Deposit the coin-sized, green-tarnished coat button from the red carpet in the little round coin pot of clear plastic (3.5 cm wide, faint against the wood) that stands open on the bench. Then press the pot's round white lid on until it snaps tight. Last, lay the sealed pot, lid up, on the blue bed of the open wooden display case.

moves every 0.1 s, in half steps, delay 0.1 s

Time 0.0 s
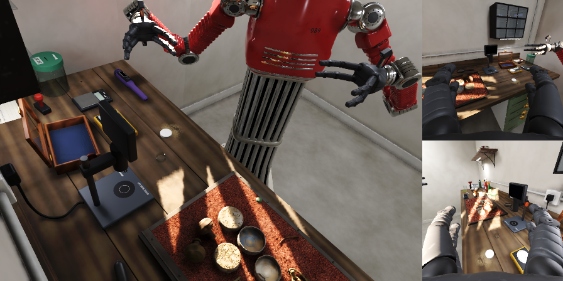C545 R470611452533507406406503467126t518426647i518574647m482574647r482426647e497660548 L602599415404507472472502596126t518574647i518426647m482426647r482574647e710645471

R500498500 L500498500
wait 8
R502498500
R514504489502498502500t500504500i500496500m500496500r500504500
R529512473506498502500t500507500i500493500m500493500r500507500
R548520456510496504500t500510500i500490500m500490500r500510500
R564526443512494507500t500510500i500490500m500490500r500510500
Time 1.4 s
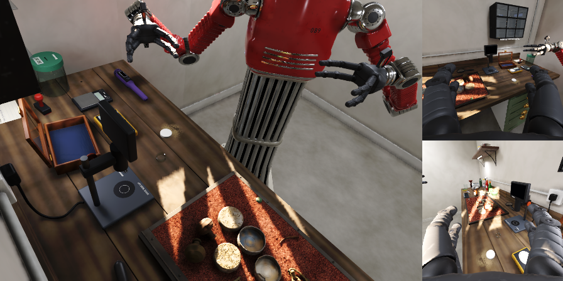C545 R474613448534510407406503466120t518432647i518568647m482568647r482432647e497660548 L602599415404507472472502596126t518574647i518426647m482426647r482574647e710645471

R571530437512494509500t500509500i500490500m500490500r500510500
R573532433514494509500t500506500i500490500m500490500r500510500
R575532433514494509500t500505500i500489500m500489500r500511500
R575532433514494509500t500505500i500489500m500489500r500511500
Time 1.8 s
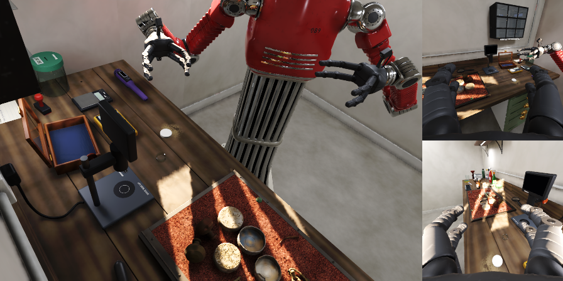C545 R489621434538521410408501462097t518443647i518555647m482555647r482445647e494660543 L602599415404507472472502596126t518574647i518426647m482426647r482574647e710645471

R575532433514494507500t500507499i500489498m500489498r500511498
R575532433514494507500t500508500i500489494m500489494r500511494
R575532431514494509500t500508500i500489489m500489489r500511489e479502435
R575532429514494509500t500508497i500490486m500490486r500510486e481502423
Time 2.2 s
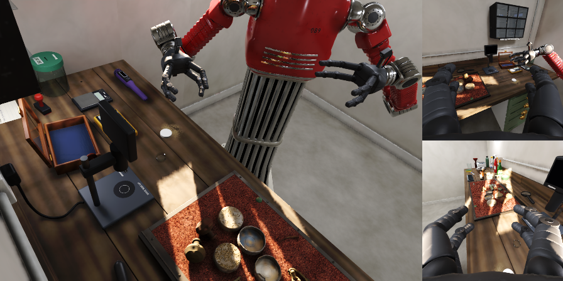C545 R505628420540532414409500457073t518451647i518541643m482541643r482459643e489660533 L602599415404507471472502596126t518574647i518426647m482426647r482574647e710645471

R575532429514494509500t500509493i500490489m500490489r500510489e485502417
R575534431514494507500t500509490i500490494m500490494r500510494e494502414
R577534431514492509500t500509488i500490498m500490498r500510498e504504406
R575532433514492509500t500509491i500495500m500495500r500505500e514504405
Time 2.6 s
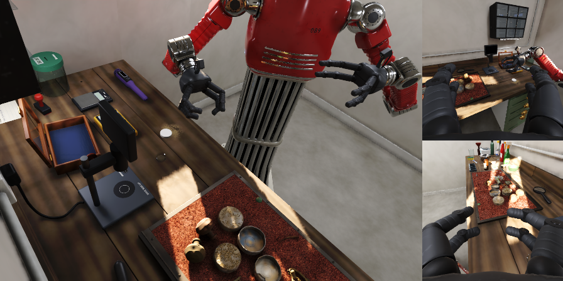C545 R521636405542542420412499453049t518463638i518528631m482528631r482472631e487661514 L602599414404507471472502596126t518574647i518426647m482426647r482574647e710645471

R575532431516494509500t500509494i500495500m500495500r500505500e524502403
R575532431516494507500t500508498i500496500m500496500r500504500e532500407
R575532431514494507500t500508499e540498410
R575532431514494509500e544496412
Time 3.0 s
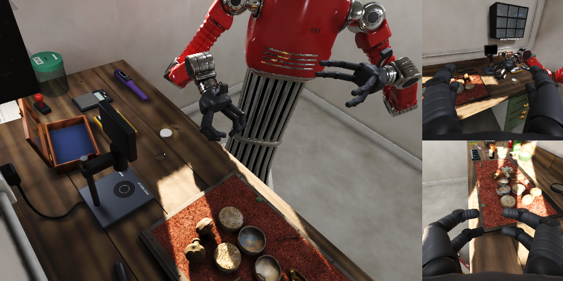C545 R537644390543553427414499449031t518474631i518522631m482522631r482478631e493661494 L602599414404507471472502596126t518574647i518426647m482426647r482574647e710645471

R577532431514494509500t500504500e550492412
R575532433514494507500t500500499i500497499m500497499r500503499e551488420
R573536435512494507500t500505497i500489495m500489495r500511495e553486426
R569540435510494506500t500501500i500500501m500500501r500500501e555486434
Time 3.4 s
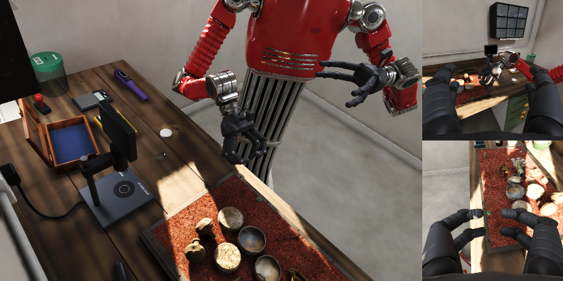C545 R555653374543563436417500444022t518479630i518517629m482517629r482483629e504658477 L602599414404507471472502596126t518574647i518426647m482426647r482574647e710645471

R556550444508496504500t500501501i500503501m500503501r500497501e548492456
R542556458504498502500e539498476
R523548475e524504493
R513532485500500500500e516504499
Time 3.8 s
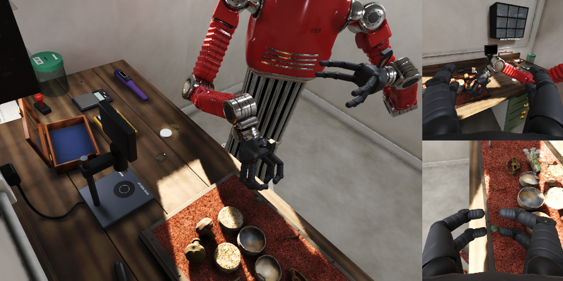C545 R564663364543567439418500442023t518480630i518519630m482519630r482481630e512657470 L602599414404507472472502596126t518574647i518426647m482426647r482574647e710645471

R504516492
R502506498
hold
R500498502
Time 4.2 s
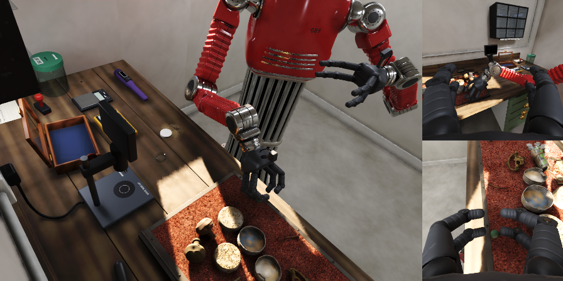C545 R565667363543567439418500442024t518480631i518520630m482520630r482480630e513658470 L602599414404507472472502596126t518574647i518426647m482426647r482574647e710645471

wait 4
R500496502
R500494502
R500494502
hold
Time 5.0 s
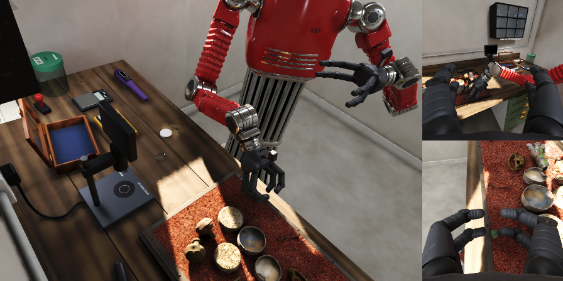C545 R565666363543567439418500443024t518480631i518520630m482520630r482480630e513658470 L602599414404507472472502596126t518574647i518426647m482426647r482574647e710645471

R500496502
hold
R500500502
R496510502
R492522502
R492526502
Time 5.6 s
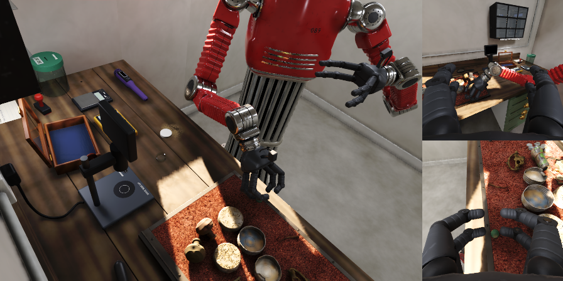C545 R564669363543567439418500443024t518480631i518520630m482520630r482480630e513658471 L602599414404507472472502596126t518574647i518426647m482426647r482574647e710645471

R494526504
R496520502
R498514502
R500506502
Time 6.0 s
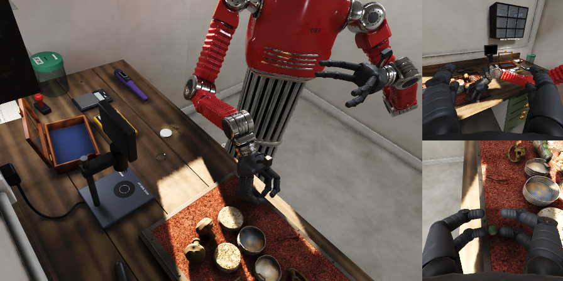C545 R563674363543567439418500443024t518480631i518520630m482520630r482480630e512659473 L602599414404507472472502596126t518574647i518426647m482426647r482574647e710645471

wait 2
Rr500500501
Rt500503500i500499500m500499500r500501501
Rt500506500i500495500m500495500r500504500
Rt500505500r500505500
